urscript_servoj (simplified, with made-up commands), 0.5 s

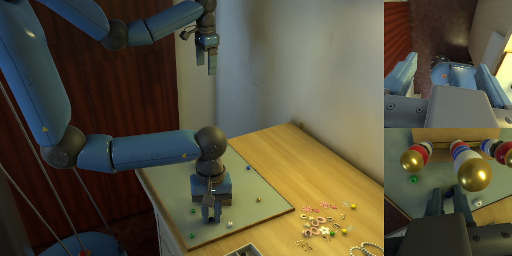R joints 19 1 94 0 -95 -92, 422 -332 23, 0 0 -100, 96 -29 0, 20. L joints -1 38 70 0 -108 1, 645 204 197, 0 0 -100, 0 -100 0, 94. Torso joints 704. Base. Camera 141 -957 695, 30 80 -51, 93 -37 -3
right: servoj([0.3284, 0.0103, 1.6455, 0.0010, -1.6517, -1.6001])
right: rq_move(202)
left: servoj([-0.0210, 0.6625, 1.2288, 0.0000, -1.8916, 0.0213])
left: rq_move(0)
set_torso([0.704])
set_base([0.000, 0.000, 0.0000])

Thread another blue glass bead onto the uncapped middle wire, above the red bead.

right: servoj([0.3284, 0.0109, 1.6425, 0.0011, -1.6496, -1.6003])
right: rq_move(240)
